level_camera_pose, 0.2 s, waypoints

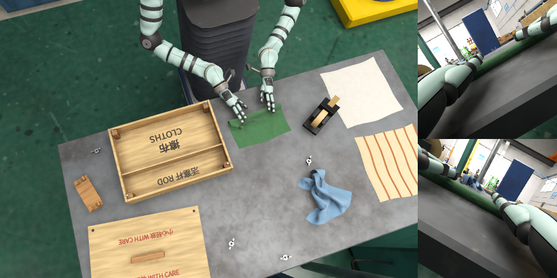R 145 1271 543, 48 81 -32, 25 -48 -84, 25, tips 47 88 62, 23 121 81, 4 129 85. L 245 1271 581, -20 82 -54, -30 48 83, 25, tips 46 -87 62, 22 -120 82, 4 -129 86. Base. Camera 2091, 1 95 31, 100 -1 0
R536818386548581468525452416025t500500500i500500500m500500500 L561818395480582446470548583025t500500500i500500500m500500500 B500500500

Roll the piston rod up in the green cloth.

R538818381548582468525452416025t500501499 L563818389480582446470547583024t500500501i501500500
